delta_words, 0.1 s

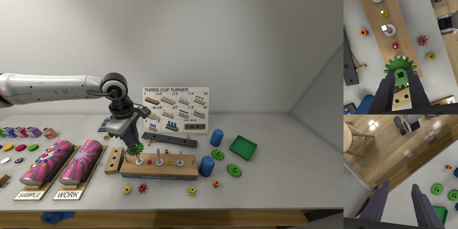R 378 244 50, 0 100 0, -68 0 73, 45. L -153 390 291, 0 100 0, -24 0 -97, 24. Base. Head 10 38. Camera 572, 0 61 79, 100 0 0

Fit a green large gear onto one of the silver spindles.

L down 3 close 24 B500500500 E499500
